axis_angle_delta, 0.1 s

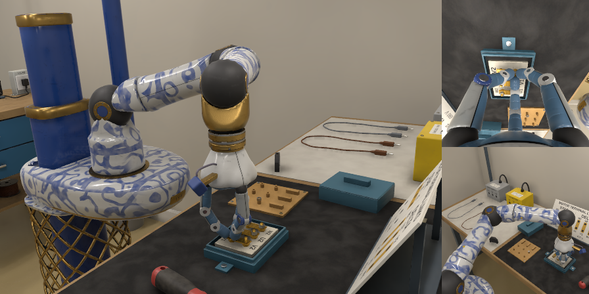R 540 -183 46, 0 0 -100, -89 46 0, 4, tips 0 -10 146, 9 5 146, -9 4 146. Base. Camera 900 -714 402, -55 78 -31, 83 56 -5

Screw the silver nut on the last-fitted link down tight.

position: 0.0 0.0 0.1; rotation: 0.00 0.00 1.00 2.5; gripper: 0.6; thumb: 0.0 -0.1 0.0; index: 0.1 0.1 0.0; middle: -0.1 0.1 0.0
base: 0.0 0.0 0.0
